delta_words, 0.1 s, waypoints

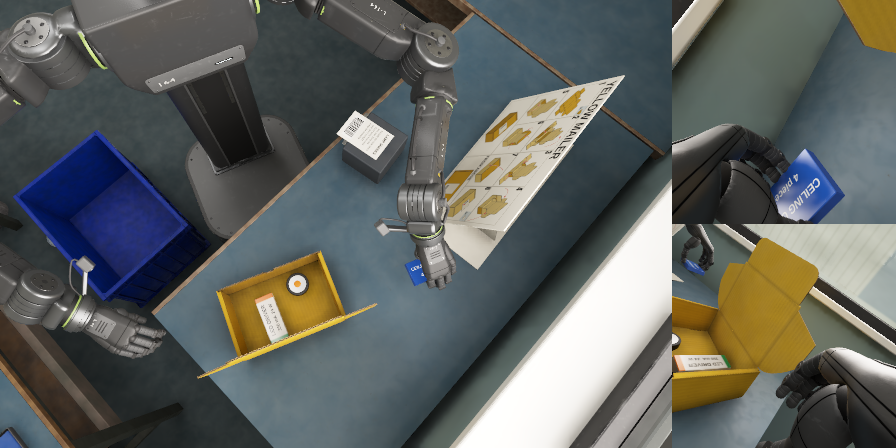R -349 883 35, 33 95 -2, 80 -29 -53, 40, tips 12 13 105, 18 66 105, 3 66 106, -10 66 102, -23 67 92. L 194 924 156, 10 99 4, -36 0 93, 45, tips 13 -10 105, 18 -67 105, 3 -67 105, -11 -63 102, -23 -63 92. Base. Camera 1045, 1 96 26, 100 -1 0

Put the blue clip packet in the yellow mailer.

R right 0 open 1t500499500m500500500r500500500l500500500 L left 50 up 10 away 20 cw 20 tipleft 1 close 14t500481497i500512498m500506499r500502500l500500500 B500500500
